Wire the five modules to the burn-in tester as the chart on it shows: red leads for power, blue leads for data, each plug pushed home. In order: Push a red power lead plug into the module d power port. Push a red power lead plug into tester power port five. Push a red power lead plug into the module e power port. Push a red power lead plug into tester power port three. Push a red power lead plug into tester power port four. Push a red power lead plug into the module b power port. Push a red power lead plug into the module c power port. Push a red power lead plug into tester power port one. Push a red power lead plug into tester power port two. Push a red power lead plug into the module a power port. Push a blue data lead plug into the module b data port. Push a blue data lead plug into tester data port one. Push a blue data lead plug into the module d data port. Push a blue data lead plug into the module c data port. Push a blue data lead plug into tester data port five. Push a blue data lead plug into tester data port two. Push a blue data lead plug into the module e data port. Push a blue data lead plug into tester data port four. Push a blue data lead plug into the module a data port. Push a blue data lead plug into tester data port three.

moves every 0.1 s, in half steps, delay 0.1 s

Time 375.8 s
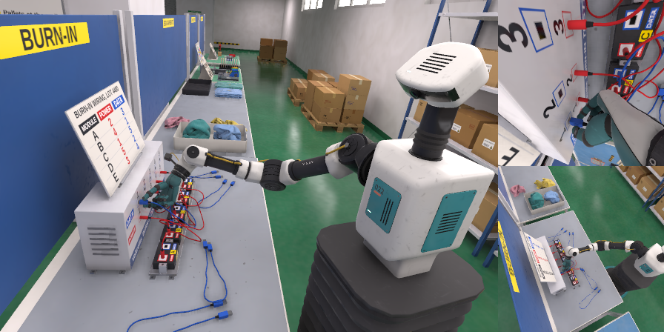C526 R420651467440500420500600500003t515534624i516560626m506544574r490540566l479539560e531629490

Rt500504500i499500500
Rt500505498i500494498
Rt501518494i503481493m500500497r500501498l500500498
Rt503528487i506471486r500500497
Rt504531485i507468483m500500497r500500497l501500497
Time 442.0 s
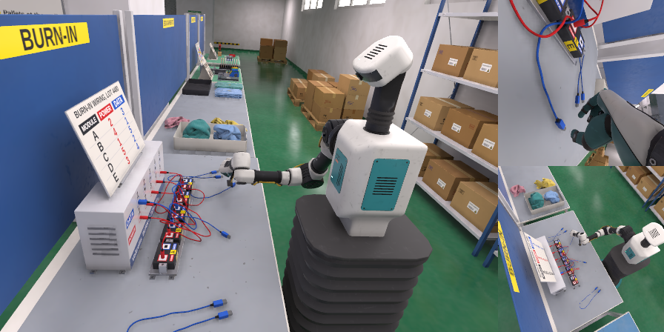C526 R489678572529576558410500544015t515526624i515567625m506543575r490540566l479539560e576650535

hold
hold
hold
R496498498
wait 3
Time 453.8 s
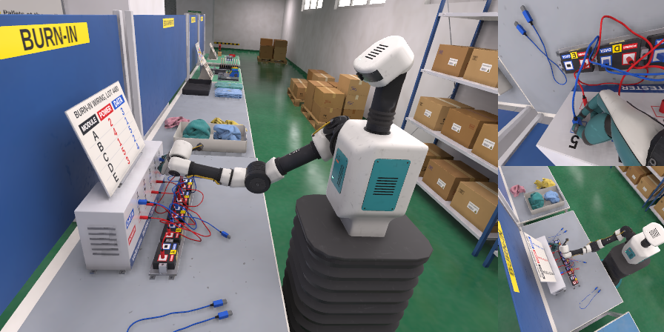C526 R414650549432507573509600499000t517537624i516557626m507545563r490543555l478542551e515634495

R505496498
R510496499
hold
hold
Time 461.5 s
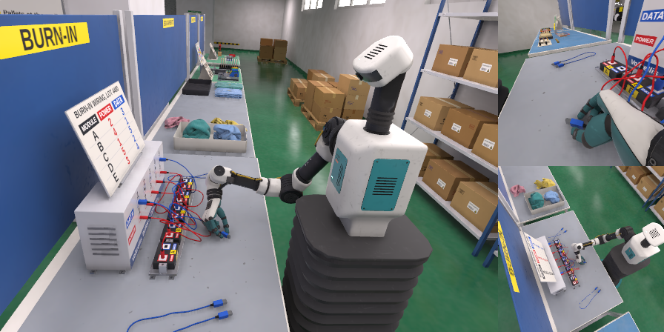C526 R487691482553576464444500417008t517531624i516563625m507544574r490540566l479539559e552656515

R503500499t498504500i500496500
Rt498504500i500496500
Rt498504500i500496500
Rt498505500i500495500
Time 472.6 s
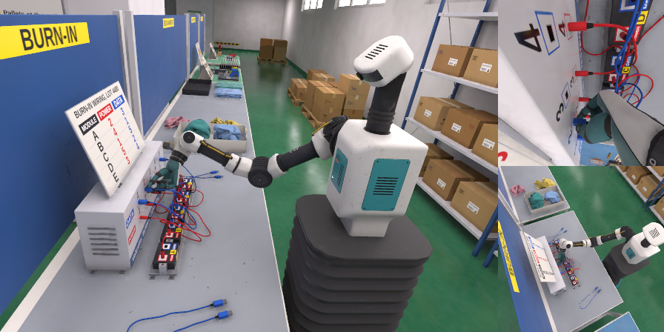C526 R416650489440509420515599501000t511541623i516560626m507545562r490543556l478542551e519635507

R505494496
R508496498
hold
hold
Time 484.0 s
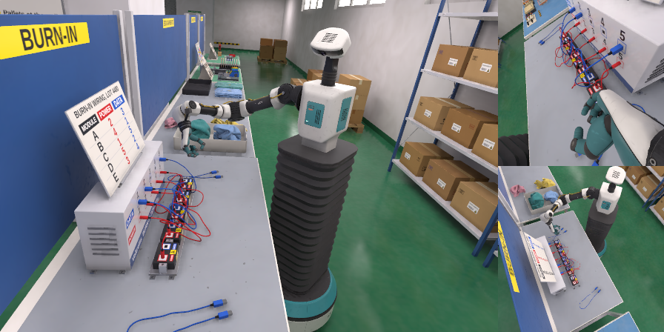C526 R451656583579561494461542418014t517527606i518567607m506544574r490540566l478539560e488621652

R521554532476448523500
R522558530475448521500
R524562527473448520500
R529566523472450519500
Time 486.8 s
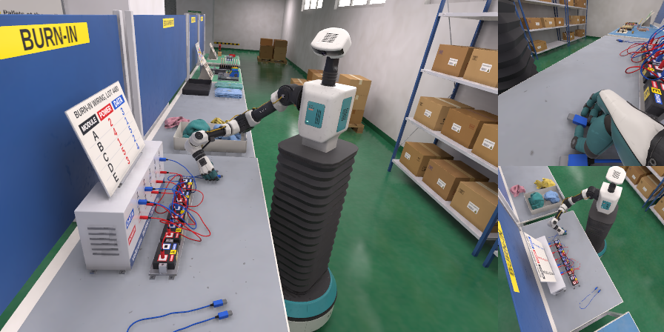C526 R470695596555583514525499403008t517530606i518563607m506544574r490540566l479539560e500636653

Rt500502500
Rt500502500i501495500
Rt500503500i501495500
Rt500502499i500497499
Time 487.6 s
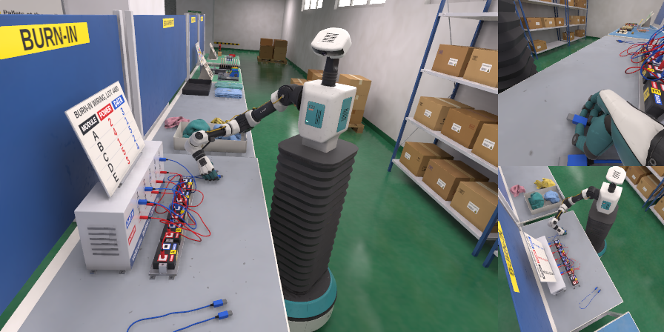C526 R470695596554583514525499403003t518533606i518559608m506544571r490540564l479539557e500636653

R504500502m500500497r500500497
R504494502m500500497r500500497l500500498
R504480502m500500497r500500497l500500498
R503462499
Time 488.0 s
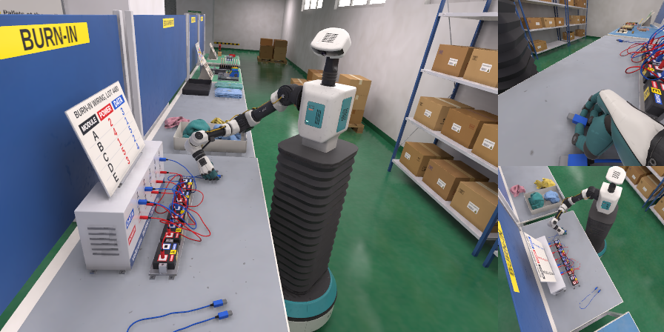C526 R471694596555582514525500403003t518533606i518559608m506544568r490540560l479540554e499635654

R502446496t501514493i503486492m500500497r500501497l500501498
R503438490501498503500t500509496i502490495m500500497l500501498
R503434479500494512500t500508496i502491495m500500497r500501498l500501498
R503430461501488523500m500501498r500501498l500501498
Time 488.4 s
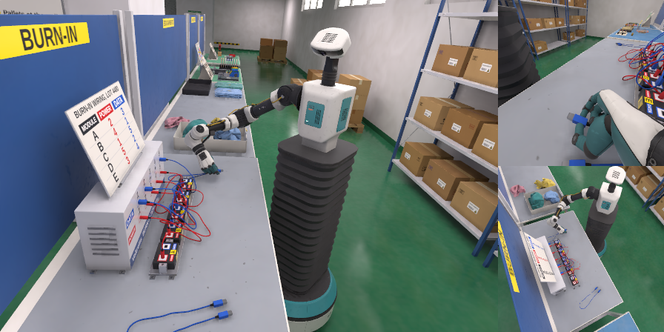C526 R470684595552584515527501404003t518533606i519559608m506544564r490541557l478541552e497628659

R501430444500484534500
R499432436499484540500
R493434433494488545500r499502499
R488438434492494548500
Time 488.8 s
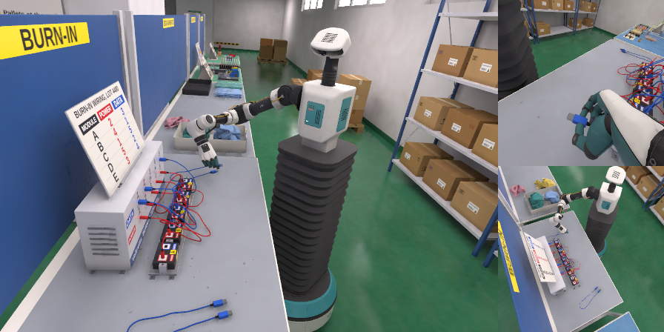C526 R469672585531593519534507406003t518533606i519559608m506545563r490542556l478542551e494626659

R483442439488498551500
R480444441487502550500
R473446444484506550500
R467448448482510549500
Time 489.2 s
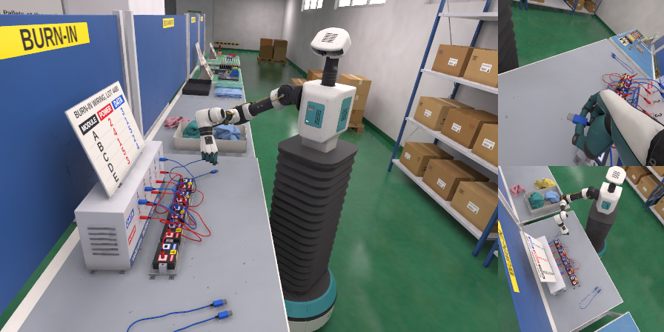C526 R464662573498599511532511406003t518533606i519559608m506545563r489543555l478542551e493626657

R461452451479512550500t501510495i502489494
R455454457477512551500t501512494i502488493
R449458468477514551500t501513493i502486492
R444464477477514551500t501515492i503485491
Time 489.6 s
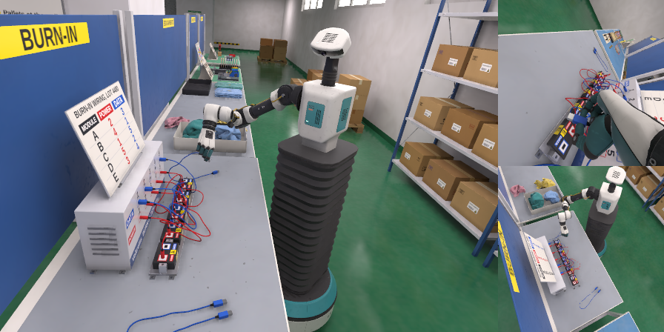C526 R453651563462592497520505402003t518533606i520559608m506545563r489543555l478542551e496631655

R441472486478514552500t502517491i502483489
R437478495482514554500t502518490
R436492508488514555500
R438508518492512557500
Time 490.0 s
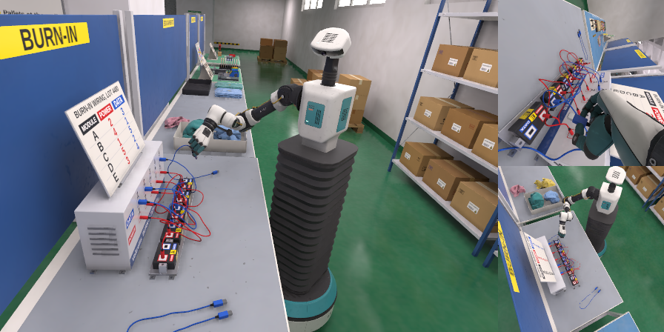C526 R441646561435576491511498401003t518533607i518559609m506545563r489543555l478542551e500635656

R446530523498510554500
R462552523502506542500
R478572515504504527500
R492580507
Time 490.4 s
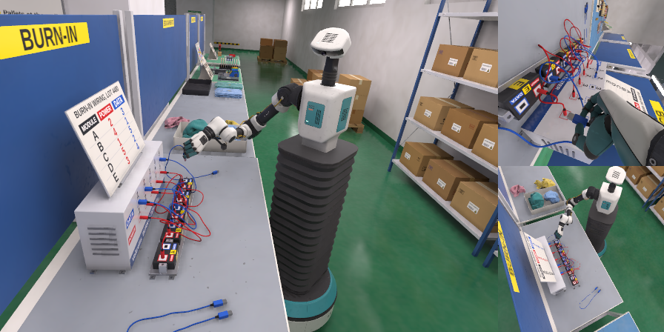C526 R431652566415552494506499400003t518533607i518559609m506545563r489543555l478542551e511644656

R500580500t501514492i503486491m500501499
R501570498502500501500t501509495i502490494
R501558498t501508496i502491495
R501546498
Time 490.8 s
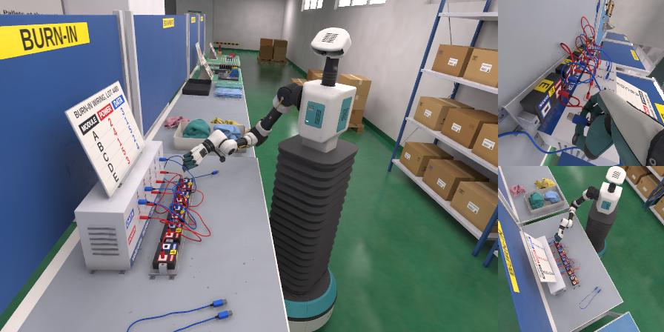C526 R430669566413549495505500400004t518533607i518558609m506546562r489543555l478542551e522653650

R503532499
R503522499
R500512500
R501504498
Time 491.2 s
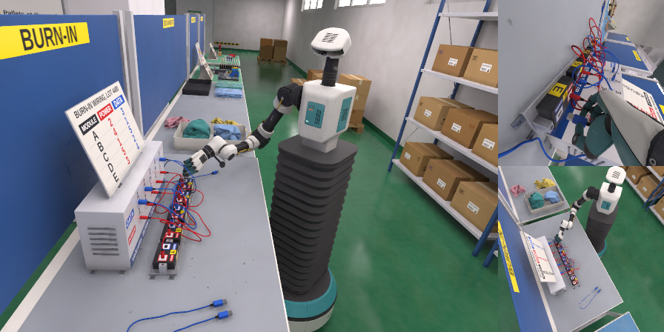C526 R430674566413549495505500400004t518533607i519558609m506546562r489543555l478542551e524655649

hold
hold
hold
hold
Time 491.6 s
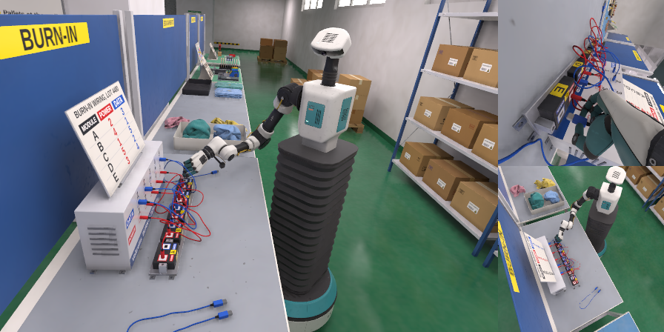C526 R430675566413549495506500400004t518533607i519558609m506546562r489543555l478542551e524655649

hold
hold
hold
hold
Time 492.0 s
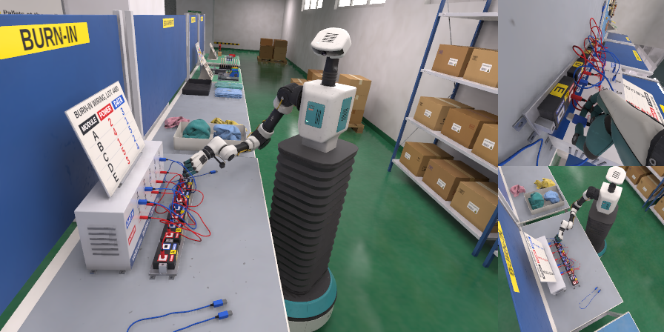C526 R430675566413549495506500400004t518533607i519558609m506546562r489543555l478542551e524655649

R503504499501490510500
R502510501502482517500
R502510501503484515500
hold
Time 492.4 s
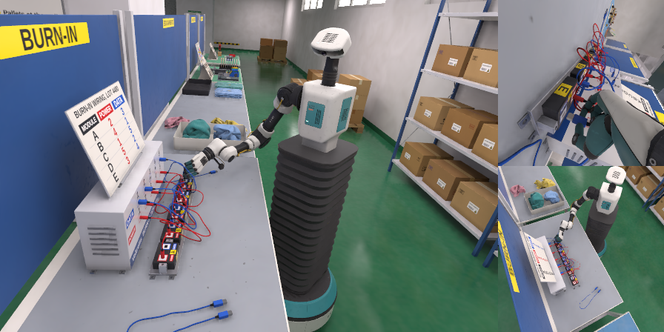C526 R430676566410543488514502401004t518533607i519558609m506546562r489543555l478542551e525654651

R501498498
hold
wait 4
R502498496
hold
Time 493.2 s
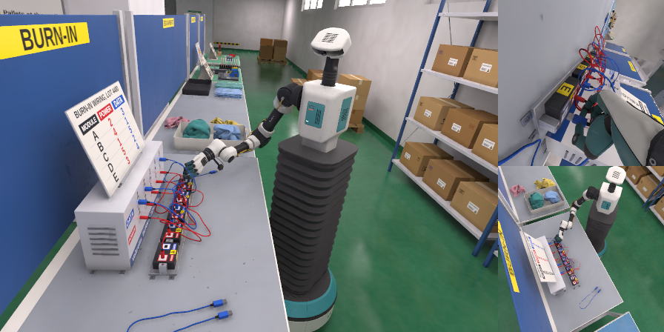C526 R430676566410542488514502401004t518533607i519558609m506546562r489543555l478542551e525654651

hold
R501498498
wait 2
R501500498501500498500
R501502498
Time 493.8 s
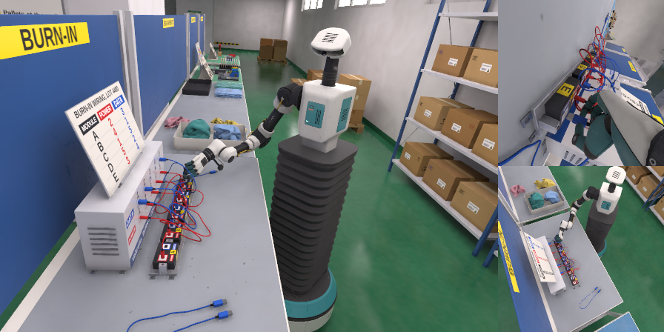C526 R430676566410542488514502401004t518533607i519558609m506546562r489543555l478542551e525654651

R501504498499500497500
R501506498
R501506498
R501506498
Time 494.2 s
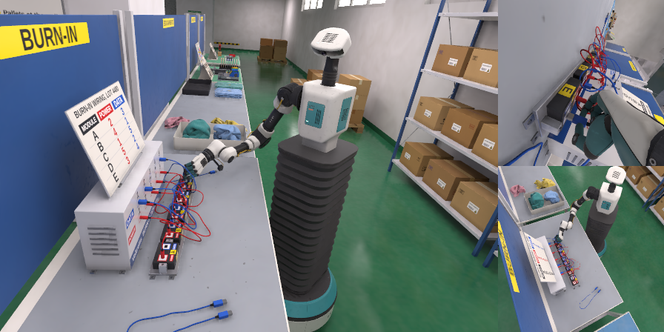C526 R430678566411543488514502401004t518533607i519558609m506546562r489543555l478542551e525655650

R503504499
Rt502508496
Rt502510495i501490494m500499501
Rt502512494i502488492
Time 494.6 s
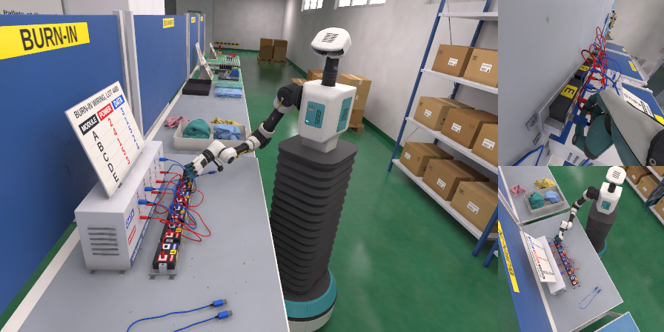C526 R430679566411543488514502401004t518533606i519558609m506546562r489543555l478542551e525655650

Rt502514493i502487491
Rt502515492i502485490
Rt501516491i499482488
Rt502517491i498481487
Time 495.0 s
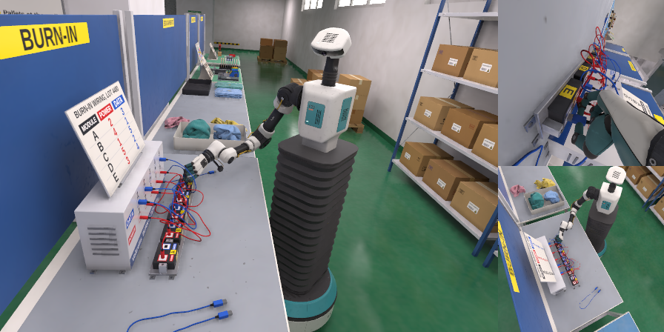C526 R430679565411543488514501401003t518534606i523559609m506545563r489543555l478542551e525655650

hold
Rt504514493i502485491m500501499
R500500496t503515492
R502504496t503517490i504484490
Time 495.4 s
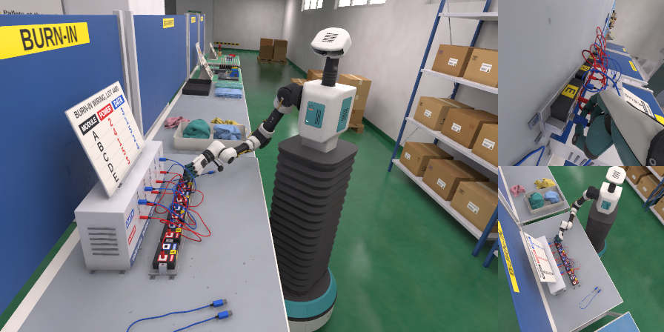C526 R430679566411543488514502401004t519533607i518558608m506545562r489543555l478542551e525655650

R501510498t503518489i504484489
R503512499
R500512500t503518490
R501508498
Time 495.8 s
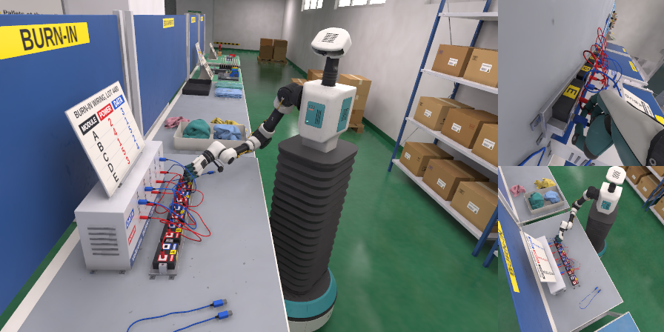C526 R430680566411543488515502401004t519533607i518558608m506546562r489543555l478542551e526655650

hold
hold
hold
R501508498
R501510498
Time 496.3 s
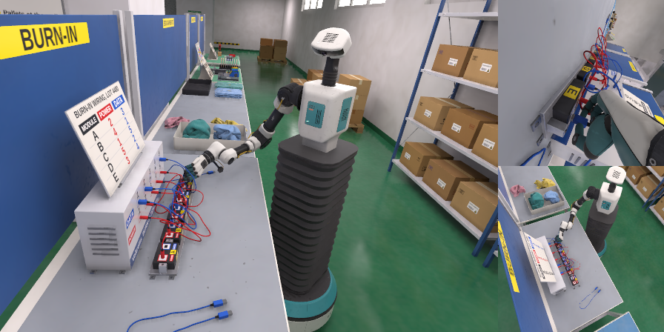C526 R430680566410543487515502401004t518533607i518558608m506546562r489543555l478542551e526655650

R503514499
R502514501
R502514501
hold
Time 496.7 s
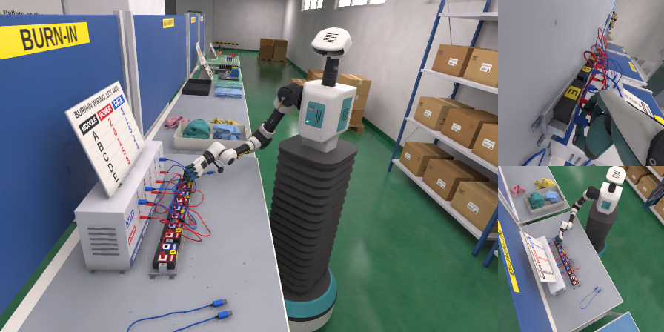C526 R430680566410542487515501401004t517533607i518558608m506546562r489543555l478542551e526655649

hold
R502516501
R501520503
hold
hold
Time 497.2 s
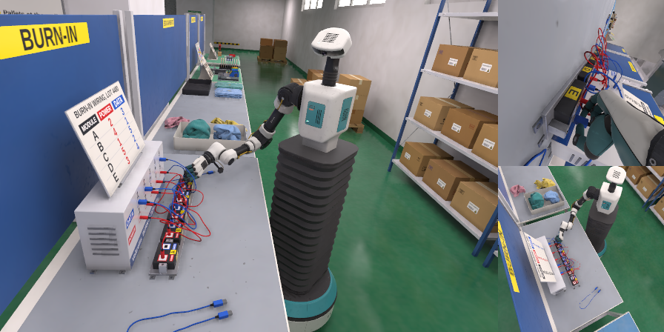C526 R430681566410543487515501401004t517533607i518558608m506546562r489543555l478542551e526656649

hold
hold
R503504499
R501500498
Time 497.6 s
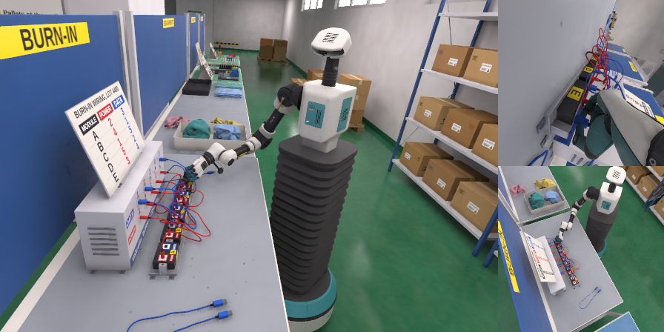C526 R430682566410543487515502401004t517533607i518558608m506546562r489543555l478542551e527656649

R501494498
R501490498
R501490498
hold
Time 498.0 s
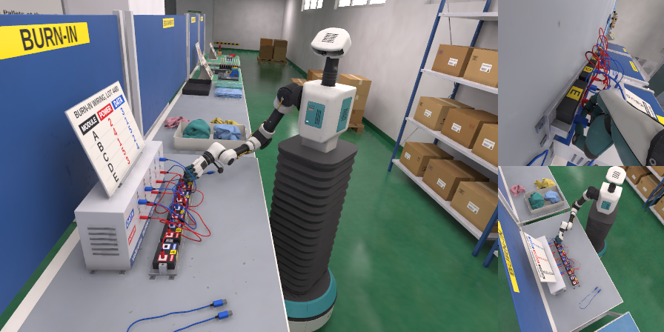C526 R430681566411544488514502401004t519533607i518558608m506546562r489543555l478542551e526655650

hold
R501494498t502514493i503487493
R501498498t501505498i501495498
Rt500499500i500501500
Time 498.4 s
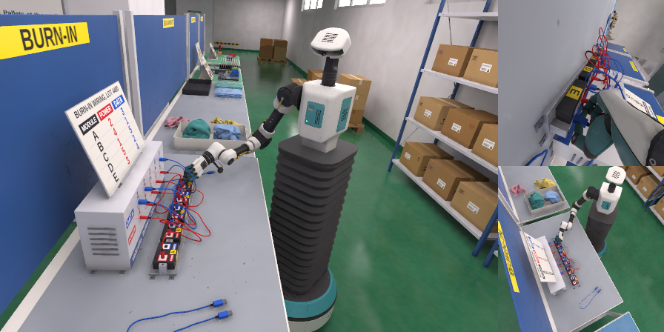C526 R430681566411543488514502401004t520533607i518558608m506546562r489543555l478542551e526655650

Rt500497500i500503500
R507494499t499495501i499505500
R518490501t498493499i498511499m500499505r500498504l500498504
R533486502t498494499i499508499m500499506l500499503
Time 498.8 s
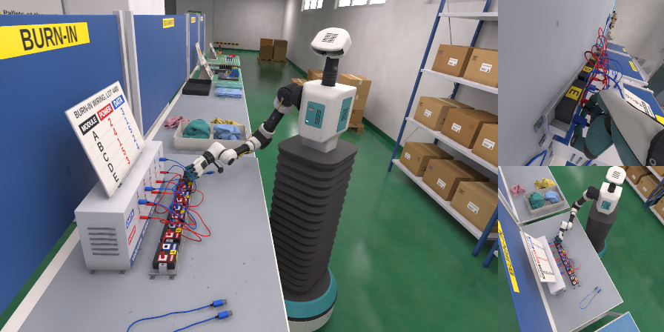C526 R430681566411543488514502401010t519529607i518562608m506546562r490543556l478542551e526655650

R545486504t499497499m500498508r500498507l501498505
R561482506t499500500m500499507r500500504
R575480509i500499500r500500502l500500502
R588474509m500500503r500500502l500500502
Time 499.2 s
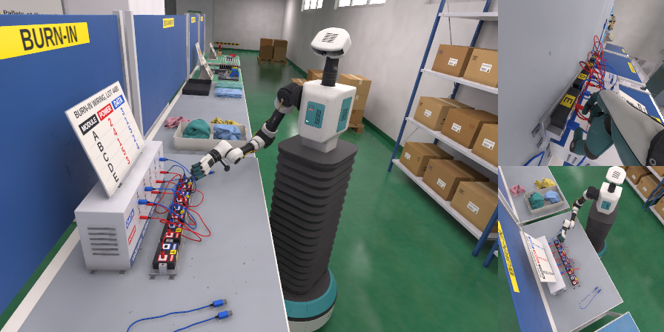C526 R442677568411543488514502401016t517525606i517569607m506543572r490541562l478539556e534655656

R593470510i500500501m500500502r500499504l501500503
R583460507t500503499i500498499m500500501r500499503
R563456502t500501500i500499500
R536460497t500503500i500497499m500500499
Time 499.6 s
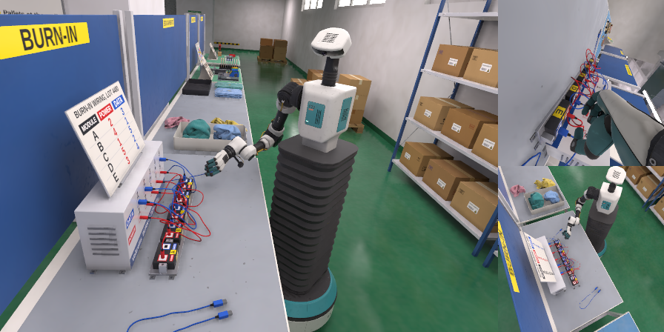C526 R458670570411543488514502401013t517527606i517567607m506543574r490540566l479539559e545655660

R519470494t501505499i501495499m500500497r500500497l500500498
R507482495t500501500i500499500m500501500r500501500l500499500
Rt500498501i500502501m500500502r500500501l500500501
Rm500500502
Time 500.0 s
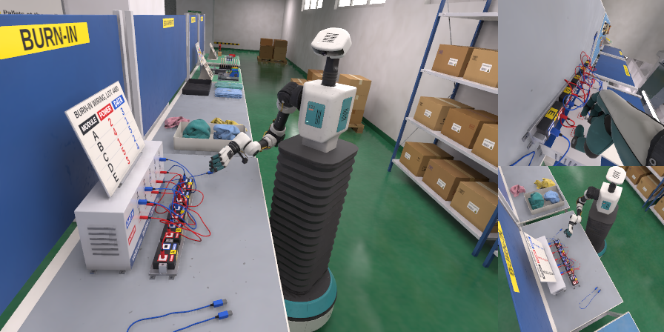C526 R460667570411543488514502401010t517529606i518565607m506544573r490540565l479539558e546655660

hold
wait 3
R500498496
hold
R500498496
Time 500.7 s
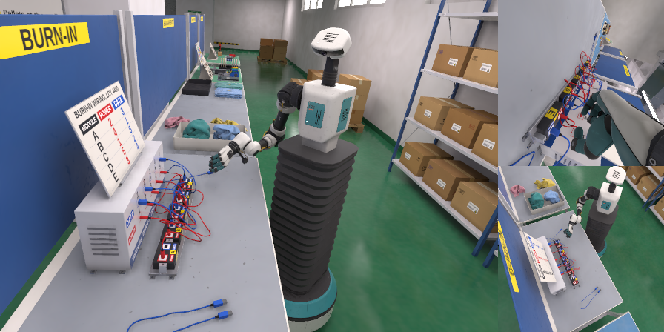C526 R460667570411543488514502401013t517527607i518567608m506543574r490540566l479539560e546655660

hold
hold
B498498504
B492494515
B483487530
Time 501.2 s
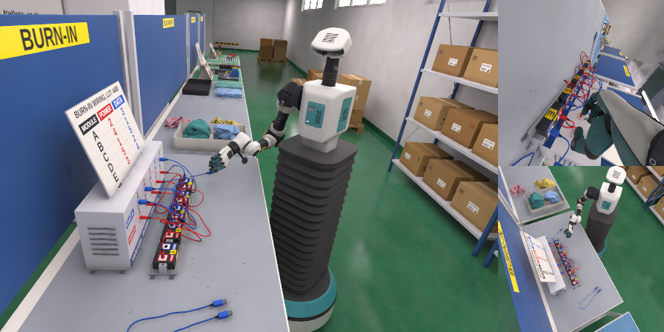C526 R461667568411543486516502401013t517527607i518567608m506543574r490540566l479539560e545655661

B476481543
R502496508500500500500 B472477551
R502496505 B471476552
B473478549
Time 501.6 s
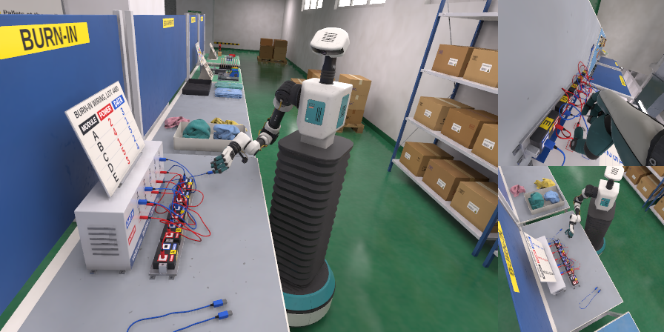C526 R465667566413543476528502404013t517527607i518567608m506543574r490540566l479539560e538654667

B477482542
B485488528
B493495513
hold
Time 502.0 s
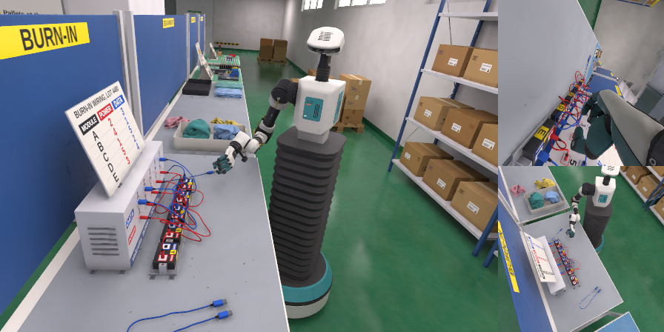C526 R468666564416543467538502407013t517527607i518567608m506543574r490540566l479539560e530655671

hold
hold
hold
hold
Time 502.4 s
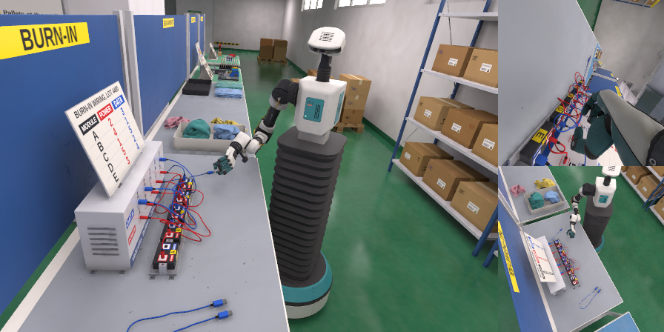C526 R468666563416543467538502407013t517527607i518567608m506543574r490540566l479539560e530655672

hold
hold
hold
R500504496505502496500
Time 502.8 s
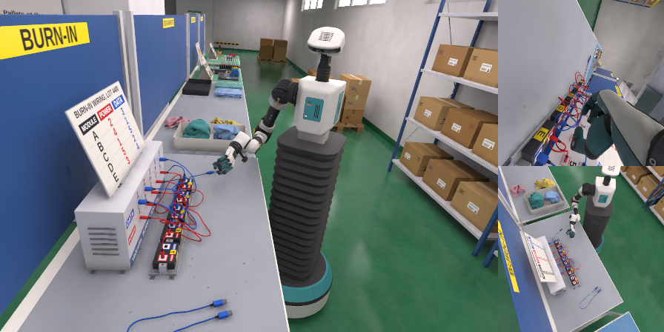C526 R468667563416543467538502407013t517527607i518567608m506543574r490540566l479539560e530655672

R497512496510502490500
R496520500519504481500
R495526504530508473500
R499528515540510465500
